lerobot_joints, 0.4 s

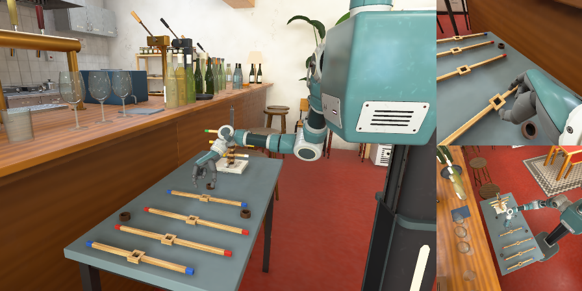R joints -4 35 17 85 76 -72 -32, 442 -347 781, -10 41 -91, 95 30 3, 30, tips 15 16 124, 15 79 126, 7 43 74, -10 40 66, -21 39 59. Torso joints 733. Base. Camera 264 592 1215, 13 -95 -28, -99 -13 1
{"j1.pos": -3.9, "j2.pos": 35.3, "j3.pos": 16.6, "j4.pos": 85.1, "j5.pos": 75.7, "j6.pos": -71.9, "j7.pos": -31.7, "grip.pos": 32, "thumb_x.pos": 14.7, "thumb_y.pos": 15.6, "thumb_z.pos": 124.3, "index_x.pos": 15.3, "index_y.pos": 78.5, "index_z.pos": 125.7, "middle_x.pos": 6.6, "middle_y.pos": 43.4, "middle_z.pos": 73.9, "ring_x.pos": -10.0, "ring_y.pos": 40.1, "ring_z.pos": 66.1, "little_x.pos": -21.4, "little_y.pos": 39.1, "little_z.pos": 59.3, "t1.pos": 732.6, "forward.pos": 0.0, "left.pos": 0.0, "turn_left.pos": 0.0}

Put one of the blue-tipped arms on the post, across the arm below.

{"j1.pos": -4.9, "j2.pos": 32.4, "j3.pos": 14.9, "j4.pos": 84.0, "j5.pos": 74.1, "j6.pos": -68.8, "j7.pos": -33.7, "grip.pos": 24, "thumb_x.pos": 15.7, "thumb_y.pos": 20.6, "thumb_z.pos": 124.3, "index_x.pos": 15.3, "index_y.pos": 72.5, "index_z.pos": 125.7, "middle_x.pos": 6.6, "middle_y.pos": 43.4, "middle_z.pos": 74.0, "ring_x.pos": -10.0, "ring_y.pos": 40.1, "ring_z.pos": 66.2, "little_x.pos": -21.2, "little_y.pos": 39.1, "little_z.pos": 59.4, "t1.pos": 732.6, "forward.pos": -0.1, "left.pos": 0.0, "turn_left.pos": 0.0}
